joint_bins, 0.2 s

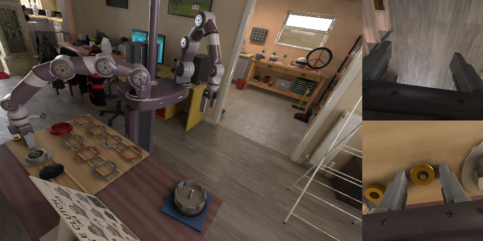R joints 118 73 12 50 0 45 -35, -192 -659 29, 0 0 -100, 99 11 0, 52. L joints -16 4 22 122 0 31 16, 331 108 239, 0 0 -100, 0 100 0, 94. Torso joints 787. Base. Camera 750 -718 665, -50 70 -51, 75 65 15

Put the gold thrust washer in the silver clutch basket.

128 129 128 127 128 129 128 31 128 128 128 128 128 128 128 255 128 128 128 128
